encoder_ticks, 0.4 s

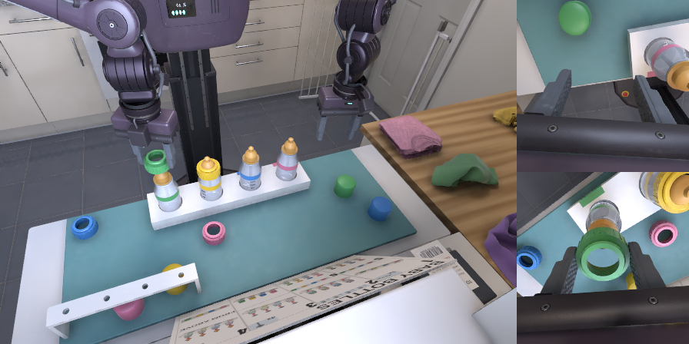R joints 118 42 -121 123 -70 11 -165, 398 -165 198, 0 0 -100, 47 88 0, 53. L joints 120 54 -129 116 -70 10 -47, 429 255 184, 0 0 -100, -26 -97 0, 66. Torso joints 774. Base. Camera 905 -138 670, -63 26 -73, 35 94 3
3391,2525,672,3444,1256,2172,175,53,3416,2657,582,3365,1252,2161,1514,66,774,0,0,2048

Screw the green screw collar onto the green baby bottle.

3329,2508,646,3423,1296,2108,169,43,3416,2657,582,3365,1252,2161,1514,66,774,0,0,2048
